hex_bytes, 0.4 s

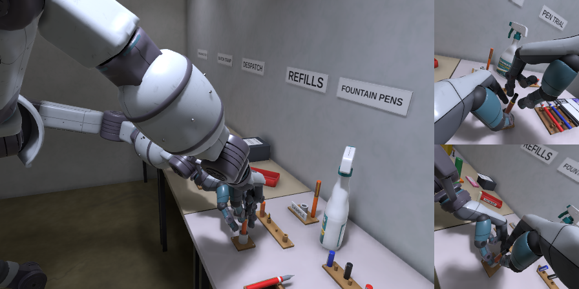R 92 452 659, 4 100 6, 64 -7 77, 5, tips 21 40 154, 24 77 155, 9 54 93. L 88 498 674, 26 64 -72, -94 1 -34, 14, tips 21 -34 153, 23 -82 155, 9 -55 91. Camera 559, 1 36 93, 100 -3 0

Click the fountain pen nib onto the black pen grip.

7F9807792800800800F4C8008008008008008008008008007EA7F64F37CA7A5868E1C800800800800800800800801811
